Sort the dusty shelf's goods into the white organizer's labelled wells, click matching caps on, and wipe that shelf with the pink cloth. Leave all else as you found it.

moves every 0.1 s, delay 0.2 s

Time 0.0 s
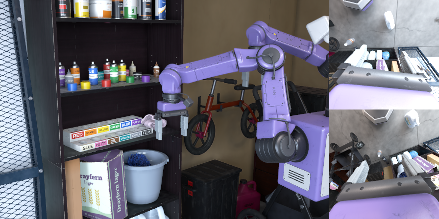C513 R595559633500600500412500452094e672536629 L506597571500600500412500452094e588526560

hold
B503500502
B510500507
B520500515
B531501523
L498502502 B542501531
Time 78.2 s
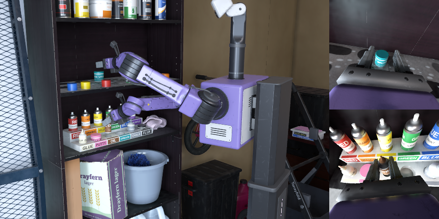C513 R429615690433553552561500579029e537588705 L423545709436514575576500565055e472535585

R500513500 L483520520
R500513501 L480524524
R500512501 L481523523
R500512500 L484519518
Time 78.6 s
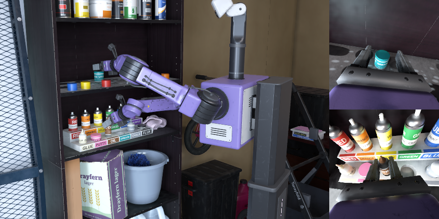C513 R428619690433553552561500579029e538589705 L418550715436514575576500565070e472540592

R500512500 L490512511
R501512499 L494506506
R501511500 L498502503
R501509500
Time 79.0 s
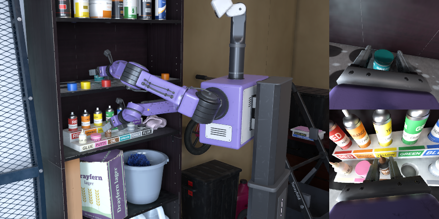C513 R428623690433553552561500579029e538591704 L413555720436514575576500565070e472544598

hold
R500503500
hold
hold
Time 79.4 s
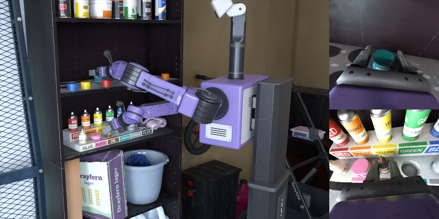C513 R429625690433553552561500579029e538592704 L413556721436514575576500565070e472545599

hold
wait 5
R501500500500499500516 L500499500500499500460
L500499500500499500460
L500499500500500500460
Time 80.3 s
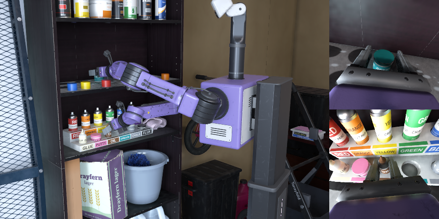C513 R429626690432553551561500580037e538592704 L413556721435514575576500565055e472545599

R500500500 L501500500500500500490
R501498499 L502498498500500500490
R502496498501500501500 L504494496500500500490
R509490496502500502500 L511490488500501500500
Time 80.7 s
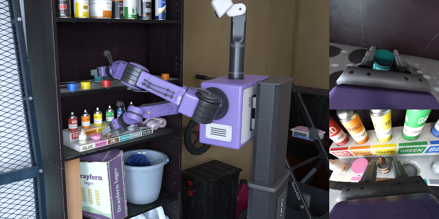C513 R429626690432553551560500580045e538592704 L413556721435514575576500566049e472545599

R516482492503499504500e506498514 L521490477
R526472492504499506500 L532491465499501499500
R533465496505499507500 L540492456498502498500
R538462501506500508500 L544492452497502498500
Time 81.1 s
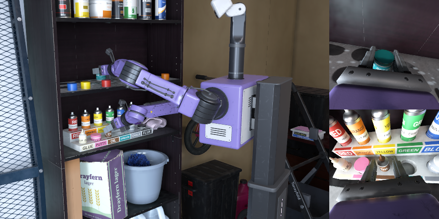C513 R433621688430549552559500581045e540592709 L419553714436514575576500565049e471541590

R540462506506500508500 L546493451497502498500
R540462508506501508500 L546495450497502498500
R541461510507501508500 L545497449497502498500
R542461510507501509500e518476527 L543501448497502498500
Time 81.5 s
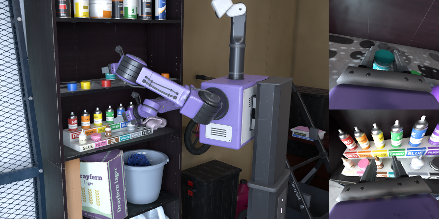C513 R447607689425538554559500581045e546585720 L435550697438518576578500563049e471535571

R543460510507501509500e519476525 L541508449497502498500
R543460510507501509500e520477523 L534521455498502498500
R542460510506501508500e520474521 L525537465498502498500
R540461510506502508500 L514551478499502499500
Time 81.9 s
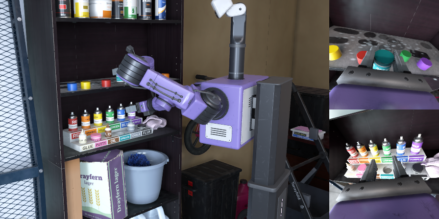C513 R462594692422525557559500581045e553577730 L449552679440521577579500561049e474535553

R539460510506502508500 L505562490
R535458510507503509500 L498565504501502500500
R530457509507504508500 L493564518501502501500
R521457511506505508500 L489559530502502501500
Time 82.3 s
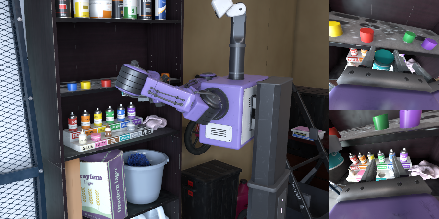C513 R476580695421513560560500580045e560567736 L452572673442522578580500559049e471543549

R513457513506505507500 L486555537502501502500
R506459517505505507500 L485552541503501502500
R501461520505504506500 L485550542
R497463523505504506500 L485548543502501502500
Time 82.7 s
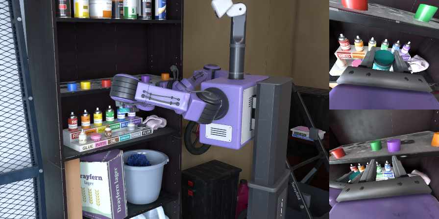C513 R482565699423501564564500577045e564557737 L448592685443519580581500558049e465553564

R495465526506503506500 L485547542502501502500
R494470524505503506500e511504507 L486542538
R495477520504502504500e509506506 L489534530502500501500
R496484514503501503500e506505504 L492522520
